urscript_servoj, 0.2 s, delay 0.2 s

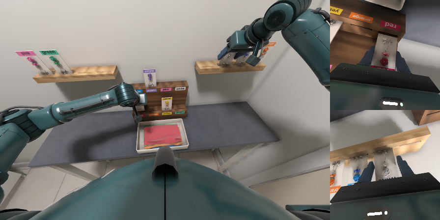R joints 78 51 -52 100 62 -86 34, 591 -269 349, 65 7 -75, -10 99 0, 63. L joints 63 39 -76 113 34 -85 77, 522 141 136, 61 5 -79, -10 100 -1, 55. Torso joints 376. Base. Head 0 48. Camera 108 0 542, 67 0 -74, 0 -100 0
servoj([1.3657, 0.8814, -0.9144, 1.7407, 1.0801, -1.4967, 0.6019]) # right
rq_move(110) # right
servoj([1.1067, 0.6752, -1.3246, 1.9716, 0.5886, -1.4875, 1.3372]) # left
rq_move(128) # left
set_torso([0.376])
set_base([0.000, 0.000, 0.0000])
set_head([0.0004, 0.8359])

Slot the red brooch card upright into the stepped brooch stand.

servoj([1.3631, 0.8660, -0.9200, 1.7138, 1.0677, -1.4836, 0.5907]) # right
servoj([1.1029, 0.6746, -1.3263, 1.9691, 0.5837, -1.4837, 1.3381]) # left
rq_move(134) # left
set_base([0.000, 0.000, -0.0001])
set_head([-0.0006, 0.8333])
